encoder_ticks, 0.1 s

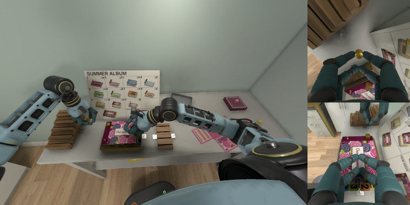R joints 25 45 -46 129 61 -56 78, 398 -6 100, 25 73 -64, 95 -32 0, 0, tips 18 -6 131, 19 7 131, -19 8 130, -19 -5 130. L joints 62 34 -59 84 -110 101 -9, 521 175 82, -6 -6 -100, 62 -78 1, 14, tips 19 15 131, 19 -15 131, -19 -7 128, -19 7 129. Torso joints 667. Base. Head -20 49. Camera 127 -27 565, 62 -23 -75, -34 -94 0
2333,2559,1525,3515,2738,1408,2935,0,18,-6,131,19,7,131,-19,8,130,-19,-5,130,2757,2431,1376,3003,800,3203,1947,14,19,15,131,19,-15,131,-19,-7,128,-19,7,129,667,0,0,2048,1820,2602

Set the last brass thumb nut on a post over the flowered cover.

2332,2559,1523,3513,2736,1409,2934,0,18,-5,129,19,3,129,-19,5,129,-19,-2,129,2739,2462,1409,3103,816,3223,2294,0,19,10,129,19,-6,128,-19,-6,128,-19,7,128,668,0,0,2048,1820,2602
